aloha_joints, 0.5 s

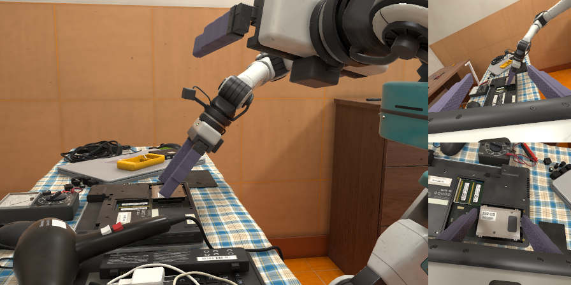R joints 67 47 -90 105 -146 63 73, 576 -212 46, 61 0 -79, -1 -100 0, 104. L joints 22 40 2 101 116 -77 112, 478 174 310, 22 -97 -12, -95 -19 -23, 128. Torso joints 204. Camera 607 681 293, -15 -97 -17, -99 16 0
[0.387, 0.699, 0.032, 1.768, 2.033, -1.345, 1.953, 1.00, 1.172, 0.823, -1.573, 1.835, -2.551, 1.096, 1.282, 0.81, 0.204]

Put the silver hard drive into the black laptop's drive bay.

[0.387, 0.698, 0.032, 1.767, 2.033, -1.345, 1.952, 1.00, 1.185, 0.832, -1.565, 1.851, -2.533, 1.112, 1.272, 0.82, 0.204]
